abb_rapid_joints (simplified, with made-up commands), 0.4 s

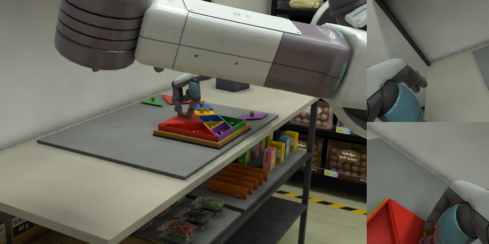R joints -29 74 50 125 50 -60 50, 542 -562 73, 5 1 -100, 94 -33 4, 2, tips 21 42 153, 24 73 155, 9 56 78. L joints 128 27 -79 122 70 -101 91, 597 -63 325, 0 0 -100, -100 0 0, 119, tips 22 14 152, 30 -130 154, 6 -130 154. Torso joints 443. Camera 280 1070 549, 15 -94 -30, -99 -17 2
T_ROB_R: MoveAbsJ [-29.4,73.6,49.5,125.0,50.2,-59.8,49.6], v10, fine, tool0;
T_ROB_R: g_MoveTo 2.3;
T_ROB_R: Set_thumb [21.0,42.0,153.3];
T_ROB_R: Set_index [23.9,73.1,155.2];
T_ROB_R: Set_middle [8.8,56.2,78.4];
T_ROB_L: MoveAbsJ [127.9,26.7,-79.3,122.0,69.8,-100.6,91.2], v10, fine, tool0;
T_ROB_L: g_MoveTo 119.0;
T_ROB_L: Set_thumb [21.5,13.6,151.9];
T_ROB_L: Set_index [29.9,-129.6,153.6];
T_ROB_L: Set_middle [5.8,-130.2,154.5];
Set_torso [443.5];

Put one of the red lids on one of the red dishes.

T_ROB_R: MoveAbsJ [-29.5,74.1,49.5,124.5,51.1,-60.2,49.2], v10, fine, tool0;
T_ROB_R: g_MoveTo 4.9;
T_ROB_R: Set_thumb [20.9,39.9,153.5];
T_ROB_R: Set_index [23.8,75.0,155.5];
T_ROB_R: Set_middle [8.8,55.5,78.9];
